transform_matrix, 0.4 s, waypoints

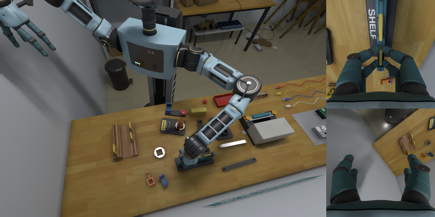R 403 -291 523, 0 0 -100, 0 100 0, 112, tips 19 -66 131, 19 66 131, -19 66 131, -19 -66 131. L 455 360 80, -1 -2 -100, 83 56 -2, 3, tips 18 10 131, 19 -9 131, -19 -9 132, -19 10 132. Base. Camera 679 316 860, -50 -19 -84, -37 93 1
right matrix: -1.000 0.000 -0.002 0.403 0.000 1.000 -0.001 -0.291 0.002 -0.001 -1.000 0.523; gripper: 0.112; thumb: 0.019 -0.066 0.131; index: 0.019 0.066 0.131; middle: -0.019 0.066 0.131; ring: -0.019 -0.066 0.131
left matrix: -0.563 0.826 -0.006 0.455 0.826 0.563 -0.023 0.360 -0.015 -0.018 -1.000 0.080; gripper: 0.003; thumb: 0.018 0.010 0.131; index: 0.019 -0.009 0.131; middle: -0.019 -0.009 0.132; ring: -0.019 0.010 0.132
base: 0.000 0.000 0.000

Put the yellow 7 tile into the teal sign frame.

right matrix: -1.000 0.000 -0.001 0.403 0.000 1.000 -0.001 -0.291 0.001 -0.001 -1.000 0.523
left matrix: -0.563 0.826 -0.006 0.452 0.826 0.563 -0.023 0.367 -0.016 -0.018 -1.000 0.112; gripper: 0.026; thumb: 0.018 0.026 0.131; index: 0.019 -0.025 0.131; middle: -0.019 -0.028 0.131; ring: -0.019 0.028 0.131
